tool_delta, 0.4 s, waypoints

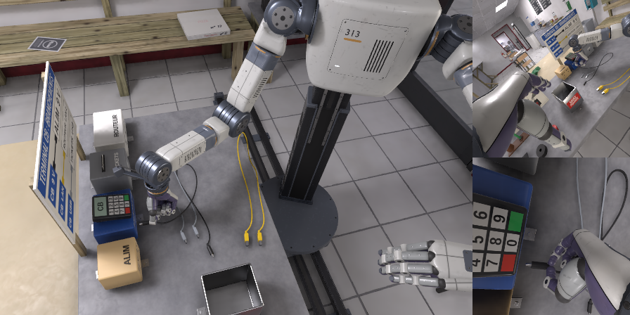R -190 924 487, -8 76 -65, 13 65 75, 0, tips 16 35 106, 20 49 107, 7 45 63, -10 42 56, -22 41 51. L 358 595 242, -30 94 17, 93 33 -15, 96, tips 15 12 123, 21 -106 124, 4 -106 125, -13 -107 122, -28 -104 102. Base. Camera 1774, 4 77 63, 100 -6 0

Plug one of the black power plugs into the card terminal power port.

R507497502500500500501t504520488i504484488m500500500r500500500l501499501 L500499500 B500500500
